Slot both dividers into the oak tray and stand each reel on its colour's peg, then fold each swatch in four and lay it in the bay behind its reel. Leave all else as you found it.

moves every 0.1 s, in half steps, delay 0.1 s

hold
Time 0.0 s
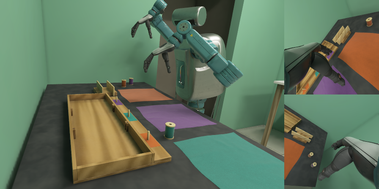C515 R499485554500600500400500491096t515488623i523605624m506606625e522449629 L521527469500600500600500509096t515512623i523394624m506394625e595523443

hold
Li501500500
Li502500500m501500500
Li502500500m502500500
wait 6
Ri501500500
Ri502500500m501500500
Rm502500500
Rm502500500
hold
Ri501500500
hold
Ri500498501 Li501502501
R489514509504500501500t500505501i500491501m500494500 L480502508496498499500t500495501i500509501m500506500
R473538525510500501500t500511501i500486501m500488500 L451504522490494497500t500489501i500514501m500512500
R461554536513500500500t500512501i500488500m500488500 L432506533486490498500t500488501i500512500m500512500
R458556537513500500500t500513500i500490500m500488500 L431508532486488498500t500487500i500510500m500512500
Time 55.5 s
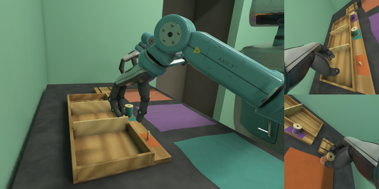C515 R483539492499600500401499485023t515525624i524564626m506563625e567511532 L494541353500600500586500449041t515481625i524425625m506425625e576521318

R522498396499480497500 L508498406
R522498394500478500500 L504498432
R522500394500478500500 L502500469
R522500396498480499500
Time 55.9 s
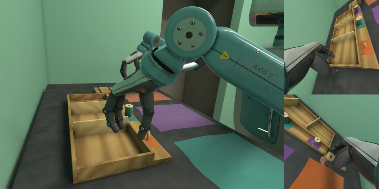C515 R488539469500600500405500470023t515525624i524564626m506563625e562510525 L496541333500600500586500449041t515481625i524425625m506425625e581519312

R522500396498480499500 L500500500
R522500396500480500500e471494448
R522500396500478500500e472492444
R522498396500478500500t503514496e472494438
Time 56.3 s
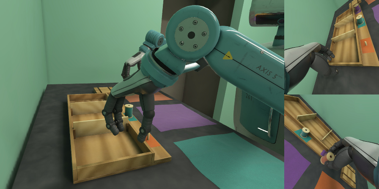C515 R492540446500600500410500456023t515525624i524564626m506563625e555510515 L496541332500600500586500450041t515481625i524425625m506425625e581519312

R522500396500480500500e473498434
R522500394500480500500e476498431
R522500394498480499500e479496428
R522498396497480501500
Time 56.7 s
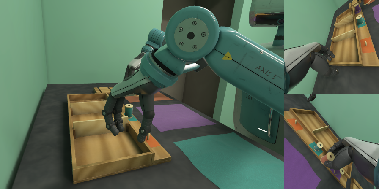C515 R497539423500600500418500442023t515526624i524564626m506563625e549509500 L496541332500600500586500450041t515481625i524425625m506425625e581519312

R522500396499478502500
R522500396500478500500
R522500394500480500500
R522500394499480502500
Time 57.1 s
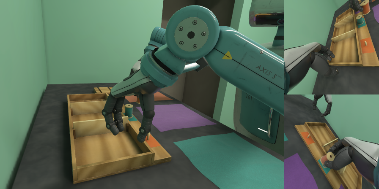C515 R502539401500600500429500430023t515526624i524565626m506563625e546509483 L496541332500600500586500450041t515481625i524425625m506425625e581519312

R522500396499480502500
R521500397498480499500e517484409
R522500400498480499500e524470409
R517498423499484502500e523470430
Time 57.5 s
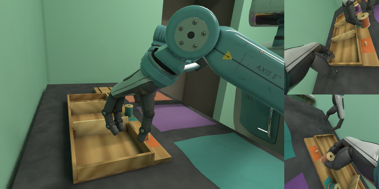C515 R506539378501600500440500420023t515526624i524565626m506563625e548507462 L496541332500600500586500450041t515481625i524425625m506425625e581519312

R507500460e514480465
R499500489
hold
hold
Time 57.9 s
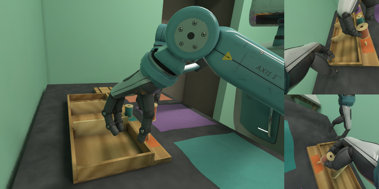C515 R508539367500600500446500416023t516526624i524565626m506563625e551502452 L496541332500600500586500450041t515481625i524425625m506425625e581519312

hold
hold
R500520500e499502504
R498540499e497506503
